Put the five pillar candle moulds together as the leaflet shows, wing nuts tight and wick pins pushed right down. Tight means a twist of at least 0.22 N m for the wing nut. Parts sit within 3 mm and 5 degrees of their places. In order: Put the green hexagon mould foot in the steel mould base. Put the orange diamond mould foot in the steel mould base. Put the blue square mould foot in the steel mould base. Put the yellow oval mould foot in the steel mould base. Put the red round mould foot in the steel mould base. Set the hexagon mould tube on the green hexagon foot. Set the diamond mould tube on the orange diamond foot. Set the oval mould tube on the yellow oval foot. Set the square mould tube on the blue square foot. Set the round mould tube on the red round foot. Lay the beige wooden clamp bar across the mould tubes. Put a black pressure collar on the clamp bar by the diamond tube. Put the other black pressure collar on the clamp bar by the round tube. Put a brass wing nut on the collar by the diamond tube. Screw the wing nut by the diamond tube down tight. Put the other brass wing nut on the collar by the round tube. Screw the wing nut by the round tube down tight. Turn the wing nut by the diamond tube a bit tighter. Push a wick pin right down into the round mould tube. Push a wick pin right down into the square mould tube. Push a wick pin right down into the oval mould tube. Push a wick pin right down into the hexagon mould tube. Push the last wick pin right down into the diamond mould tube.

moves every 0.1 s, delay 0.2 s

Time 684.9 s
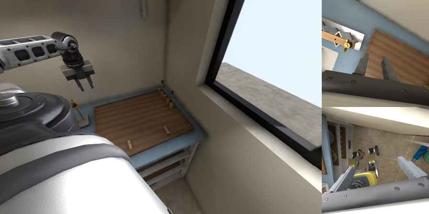C543 R573535232500600500572500431110e586480161 L408584375489599510579502561033e393525300 E543544

B519498424
B518499427
B517499432
B515499438
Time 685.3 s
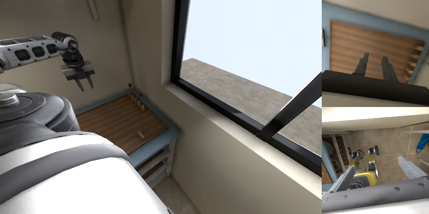C543 R573535232500600500572500431110e585480161 L408584375489599510579502561033e393525300 E543544

B513499446
L499499499 B511500455
B509500464
R500500501 B506500474
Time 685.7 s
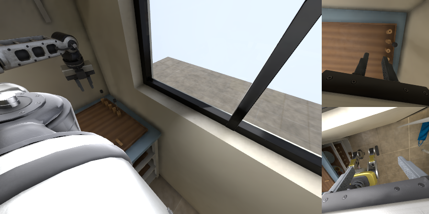C543 R573535232500600500572500431110e585480161 L408584375489599510579502561033e393525300 E543544

L499500499 B504500485
L498500499
hold
hold
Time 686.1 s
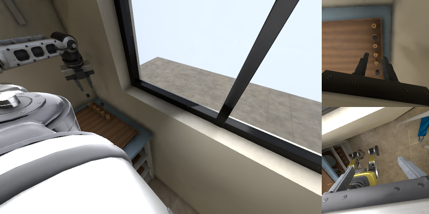C543 R573536232500600500572500431110e585480161 L408584374489599510579502561033e393525300 E543544

hold
R500500500
hold
hold
L492500505498500498500
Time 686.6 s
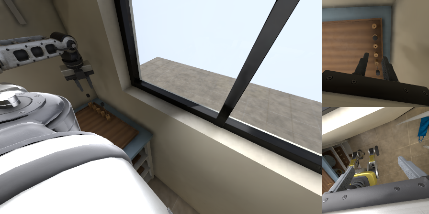C543 R573535232500600500572500431110e585480161 L407584374489599511579502561033e393525299 E543544

L484500511496500496500
L480503513494500494500
L482506512493500492500
L489509507495500495500
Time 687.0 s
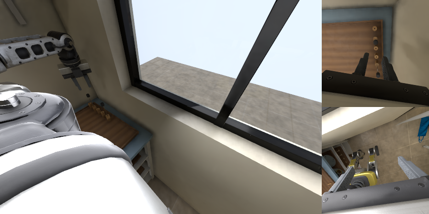C543 R573535232500600500572500431110e585480161 L402584378495600505579501561033e395526304 E543544

L496511503498500498500
L499508501
hold
hold
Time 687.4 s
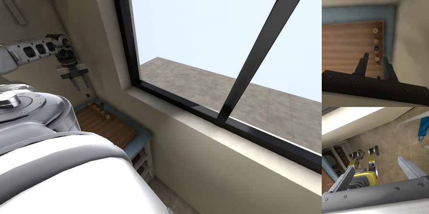C543 R573535232500600500572500431110e585480161 L399588380500600500579500561033e397527308 E543544

hold
hold
hold
L500500499
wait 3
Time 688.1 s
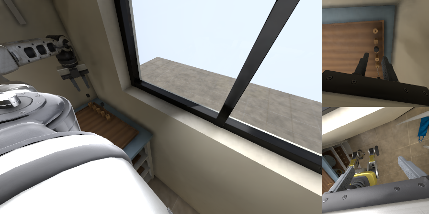C543 R573535232500600500572500431110e585480161 L399588380500600500579500561033e397527308 E543544

L499510502
L498519503
L498524504
L499524503
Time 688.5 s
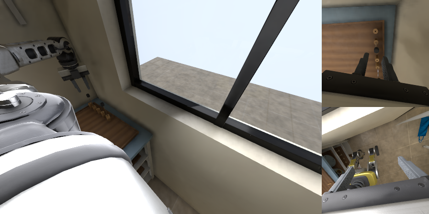C543 R573535232500600500572500431110e585480161 L399592381500600500579500561033e398527309 E543544

L499520502
L499513501
L500507500
hold
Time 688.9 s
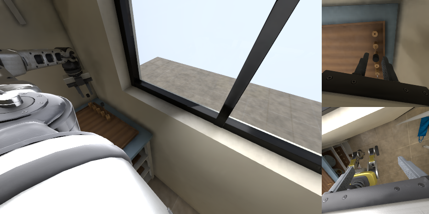C543 R573535232500600500572500431110e585480161 L398601382500600500579500561033e399528312 E543544

hold
hold
L500499500500500500473
hold
L500500500
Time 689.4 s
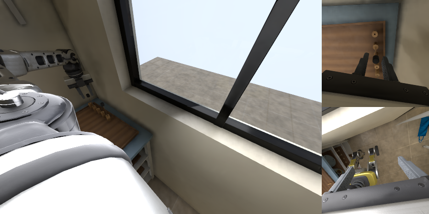C543 R573535232500600500572500431110e585480161 L398602382500600500579500561026e399528312 E543544

hold
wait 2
L500490500
L500478500
L501469499e496499493
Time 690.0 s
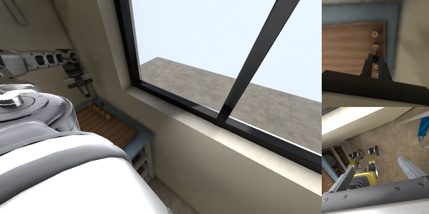C543 R573535232500600500572500431110e585480161 L398600382500600500579500561014e399528311 E543544

L502465495e494501491
L505467485e490498481
L509472473e487493474
L512473465e486491467
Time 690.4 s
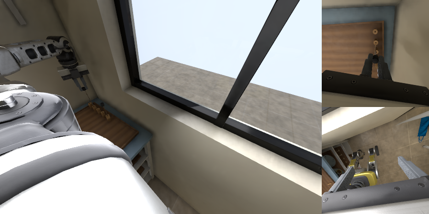C543 R573536232500600500572500431110e586480161 L399586379500600500579500561014e396528306 E543544

L514473462e488492468
L513475465e490495469
L511478469e493497475
L508483477
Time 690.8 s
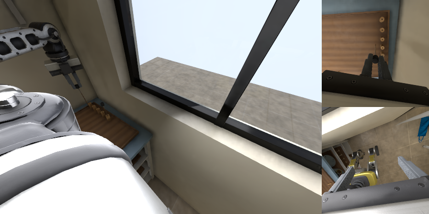C543 R573535232500600500572500431110e585480161 L404574363499600501579500561014e390524292 E543544

L506490485
L504495493
hold
hold
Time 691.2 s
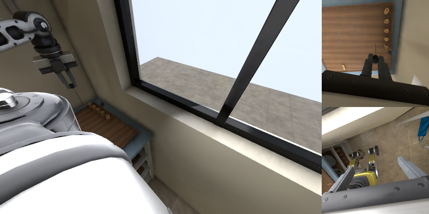C543 R573535232500600500572500431110e585480161 L407569356500600500579500561014e389523287 E543544

hold
B499500503
B497500512
B494500525
L498500499500499500500 B491500539
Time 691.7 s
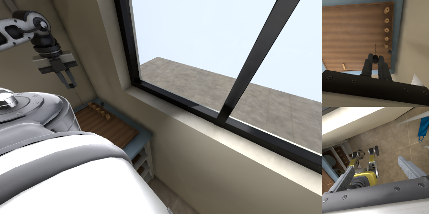C543 R573535232500600500572500431110e586480162 L407569356500600500579500561014e388523286 E543544

R499500500 B489499550
L498500499 B487499559
B485499567
R500500500 B484499572
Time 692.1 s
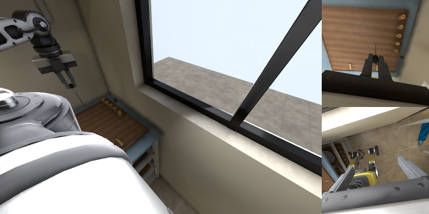C543 R573535233500600500572500431110e586480163 L407569356500600500579500561014e387523283 E543544

B483499575
B483499574
R500500500 B484499572
B485499567
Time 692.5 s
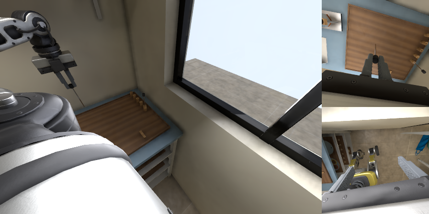C543 R573535233500600500572500431110e586480163 L407569356500600500579500561014e387523283 E543544

B487499560
B489499550
B491500539
B494500527
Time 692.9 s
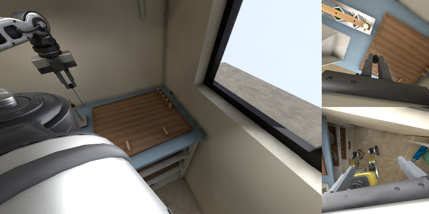C543 R573535233500600500572500431110e586480163 L407569356500600500579500561014e388523284 E543544

L501500501 B497500514
R501500499 L502500501
hold
hold
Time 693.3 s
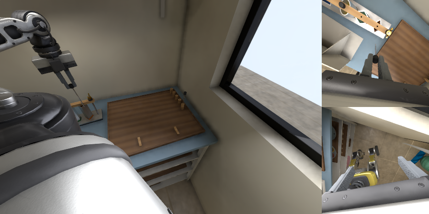C543 R573535233500600500572500431110e585480161 L407569356500600500579500561014e389523287 E543544

hold
L498500500
L490498502
L479496504
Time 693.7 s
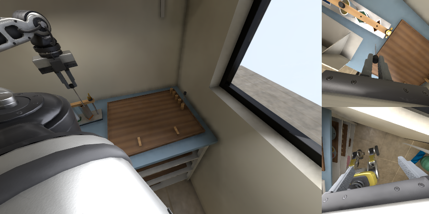C543 R573535232500600500572500431110e585480161 L407569356500600500579500561014e389523287 E543544

L466493506
L457492508
L456491509499500500500
L459493508e503501512
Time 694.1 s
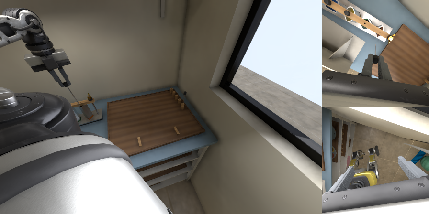C543 R573535232500600500572500431110e585480161 L396566358500600500579500561014e389521287 E543544

L468498506500500500500
L478504504
L489510502
L497513501
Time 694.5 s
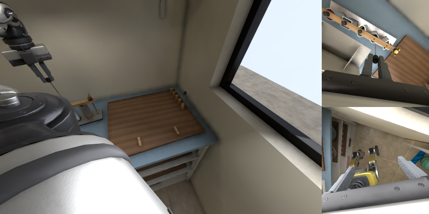C543 R573535232500600500572500431110e585480161 L380565361501600499579500562014e391522292 E543544

L500508501
hold
L500500500
hold
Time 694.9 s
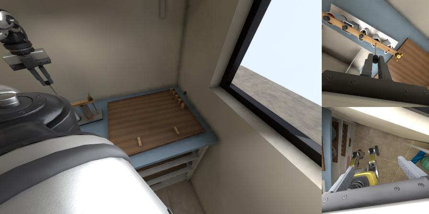C543 R573535232500600500572500431110e585480161 L378568362501600499579500561014e390522292 E543544

hold
hold
hold
L501500500
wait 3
L500504501499500500500
L500509501
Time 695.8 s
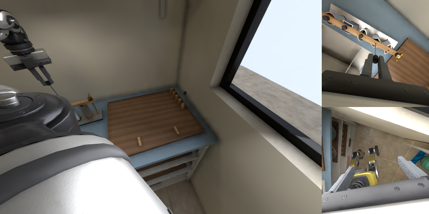C543 R573535232500600500572500431110e585480161 L378569362501600499579500561014e390522292 E543544

L501511501499500500500
L501509500
hold
L500501500
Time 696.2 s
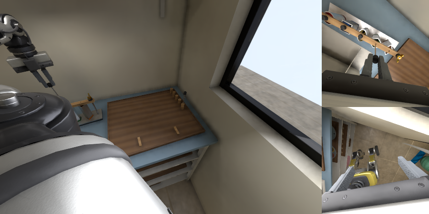C543 R573535232500600500572500431110e585480161 L379572362501600498579501562014e391523292 E543544

hold
hold
L500511500
L500523500
L500532500
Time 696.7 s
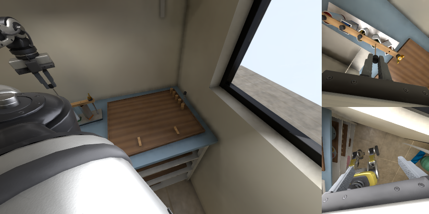C543 R573535232500600500572500431110e585480161 L379573362501600498579501562014e390523292 E543544

L500535500e499511501
L500535500e499513502
L500533500
L500527500
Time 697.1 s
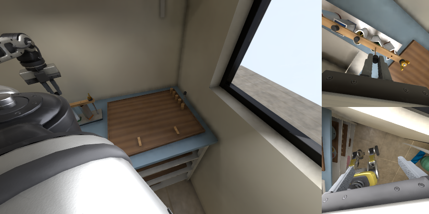C543 R573535232500600500572500431110e586480161 L379588362501600497579501561014e390528293 E543544

L500520500
L500515500
L500512500
L500507500
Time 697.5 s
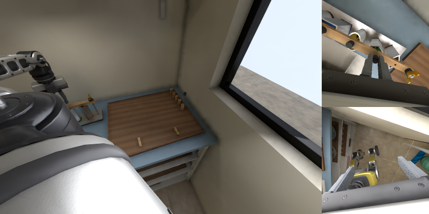C543 R573536232500600500572500431110e586480161 L379600362501600497579501561014e391531294 E543544

hold
hold
hold
L500501500
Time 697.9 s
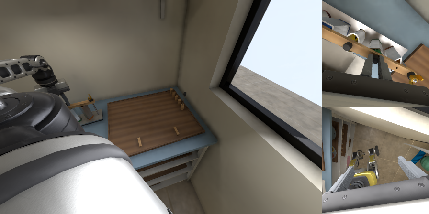C543 R573536232500600500572500431110e586480161 L378602362501600498579501562014e391531294 E543544

hold
hold
hold
L500500500
hold
hold
hold
L500500500500500500511
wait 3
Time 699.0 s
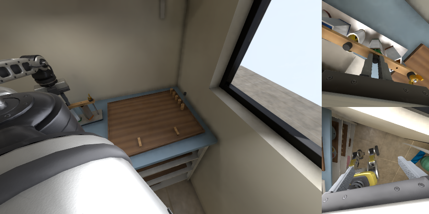C543 R573536232500600500572500431110e586480161 L379602362501600498579501562025e391531294 E543544

L500498500
L501489500
L504482501500500500509
L515482502
L528485504
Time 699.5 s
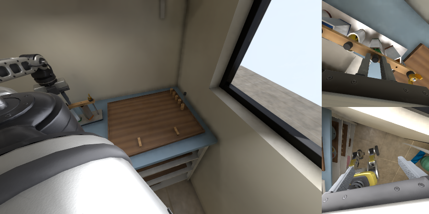C543 R573536232500600500572500431110e586480161 L379598362501600498579501562026e390529293 E543544

L541487507500501500500
L550488508e502500507
L553489508500501500500e503502509
L553488508e505501515
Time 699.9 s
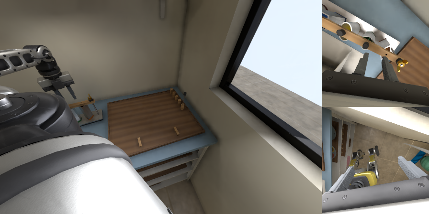C543 R573536232500600500572500431110e586480161 L393592364500600498579501561034e391528294 E543544

L554488508500501499500
L554489508500502499500
L553490508
L553490509500501500500
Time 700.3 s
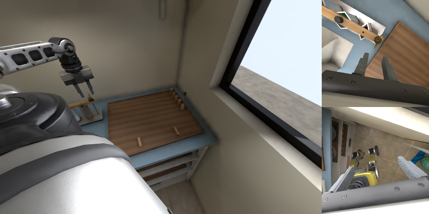C543 R573536232500600500572500431110e586480161 L417587367501600498580500560034e394528301 E543544

L554491509500501500500
L554493508500501500500
L554494508
L554495508500501500500
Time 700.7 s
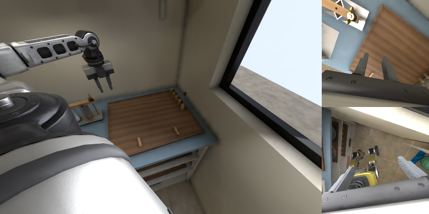C543 R573536232500600500572500431110e586480161 L440583371500600498581501558034e401529314 E543544

L554497509500502499500
L554498508
L555499508501501500500
L555500509501501500500
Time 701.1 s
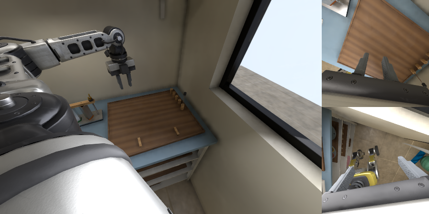C543 R573536232500600500572500431110e586480161 L464581374501600498582500557034e413531327 E543544

L554502509e540502526
L554503508500501500500e542500523
L554504508501502500500e544500520
L554504508
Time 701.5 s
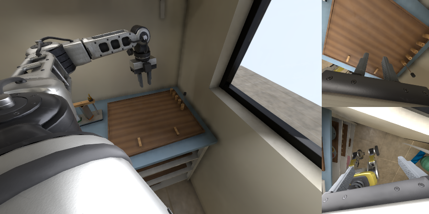C543 R573537232500600500572500431110e586480161 L488582378500600499583501556034e431533339 E543544

L554504509
L554505508501501500500
L554506508
L552506508501501499500
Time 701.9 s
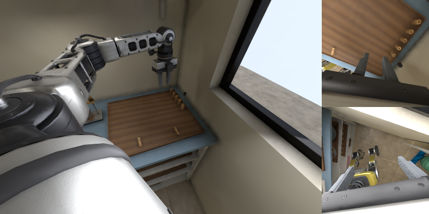C543 R573536232500600500572500431110e586480161 L512583381500600499584501554034e453533345 E543544

L544506507500501499500
L533508506
L519512504
L507514501
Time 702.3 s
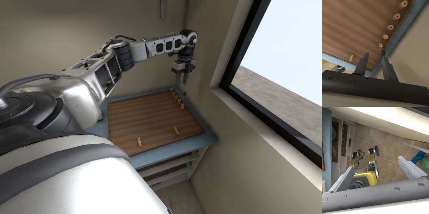C543 R573536232500600500572500431110e586480161 L533585384500600499585500553034e474534344 E543544

L501509501
hold
L500500500
hold
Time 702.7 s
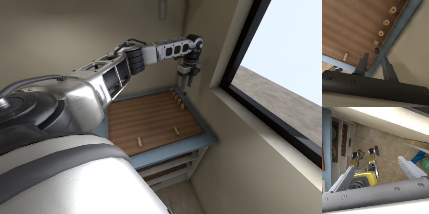C543 R573536232500600500572500431110e586480161 L536590384500600499585500553034e477535343 E543544

L500502500
L500510501501501500500
L501518501
L501523501
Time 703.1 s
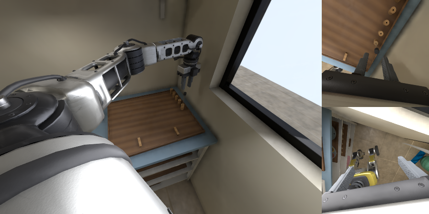C543 R573536232500600500572500431110e586480161 L536591384500600500585500553034e477536343 E543544

L501523502
L500518501
L500512500
L500506500
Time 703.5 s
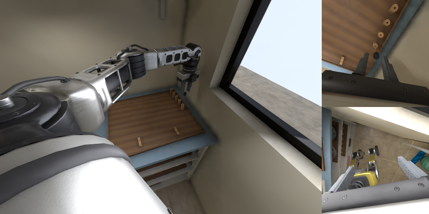C543 R573536232500600500572500431110e586480161 L536600385500600500585500552034e478540343 E543544

hold
hold
L500499500500500500473
hold
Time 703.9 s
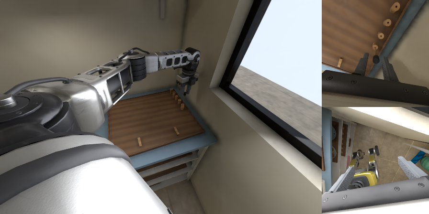C543 R573536232500600500572500431110e586480161 L536602385500600500585500552034e478541343 E543544

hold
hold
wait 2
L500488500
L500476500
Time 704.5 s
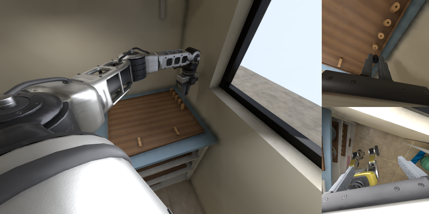C543 R573536232500600500572500431110e586480161 L536602385500600500585500552014e478541343 E543544

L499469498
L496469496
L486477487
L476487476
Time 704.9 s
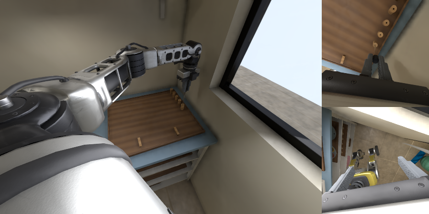C543 R573536232500600500572500431110e586480161 L536592384500600500585499552015e476536344 E543544

L467493468500501500500
L463494464
L462493461499501501500
L461493461498502501500
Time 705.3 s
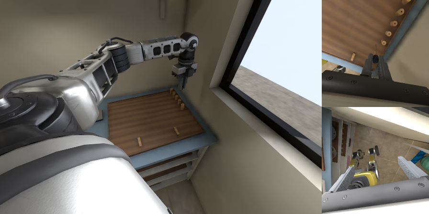C543 R573536232500600500572500431110e586480161 L525586374501600502586499551014e455535345 E543544

L461494461
L461494461499501500500
L460493462499501500500
L459493464499502500500
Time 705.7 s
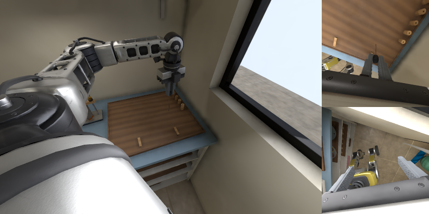C543 R573536232500600500572500431110e586480161 L508583357500600501587499550014e435534340 E543544

L457492467499502501500
L454492471
L451492476499501500500
L449492481499502500500
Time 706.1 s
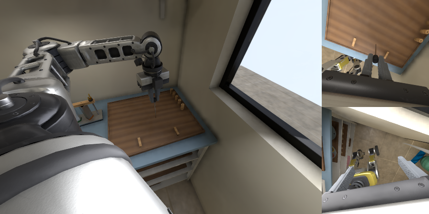C543 R573536232500600500572500431110e586480161 L489579343500600501588499548014e416531330 E543544

L447491487499502501500e459497453
L447491494499502501500e464501450
L447492501
L446492507500502500500
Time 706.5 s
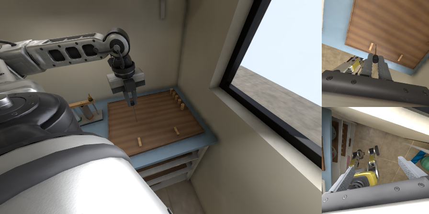C543 R573536232500600500572500431110e586480161 L467575336500600501589500546014e398529309 E543544

L447491513
L449492518500501501500
L451493522500501501500
L452493525500502501500
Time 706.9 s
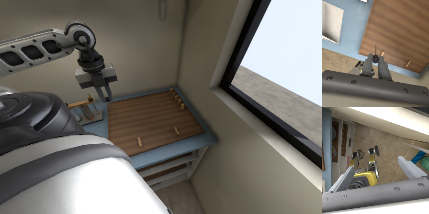C543 R573536232500600500572500431110e586480161 L444572340501600500590499544014e390529292 E543544

L452492527
L453492528500501500500e501489501
L453493528501501501500e502484503
L454493528501502501500e503489508
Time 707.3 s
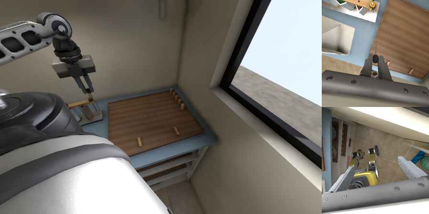C543 R573536232500600500572500431110e586480161 L423569351500600500591500542014e389526289 E543544

L455493527e504497514
L458494526
L466498521
L476504515501501501500
